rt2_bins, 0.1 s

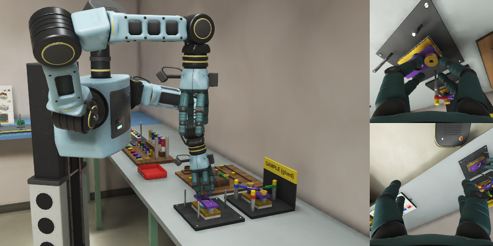R 389 -271 381, 0 0 -100, 0 100 0, 112, tips 19 -66 131, 19 66 131, -19 66 131, -19 -66 131. L 382 83 76, 21 -3 -98, 10 99 -1, 26, tips 19 21 131, 19 -21 131, -19 -21 131, -19 21 131. Base. Camera 509 -1156 566, -16 97 -20, 99 16 1

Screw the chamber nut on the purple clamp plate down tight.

0 128 128 128 128 128 128 0 128 128 128 128 128 128 128 128 128 128 128 128 128 128 128 128 128 128 197 128 127 128 128 129 128 128 130 128 128 126 128 128 128 128
